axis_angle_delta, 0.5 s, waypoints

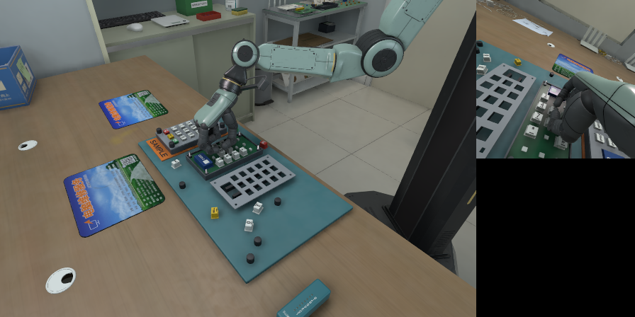R 658 54 35, -9 18 -98, 91 42 -1, 1, tips 22 42 129, 25 69 131, 8 53 77, -13 51 68. Base. Camera 656 705 522, -6 -78 -62, -100 9 -2

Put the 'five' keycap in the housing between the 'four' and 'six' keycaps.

position: 0.0 0.0 0.4; rotation: -0.55 0.82 -0.16 0.1; gripper: 0.6; thumb: 0.0 -0.5 0.0; index: -0.1 0.6 0.0; middle: 0.0 -0.1 0.5; ring: 0.0 -0.1 0.4
base: 0.0 0.0 0.0
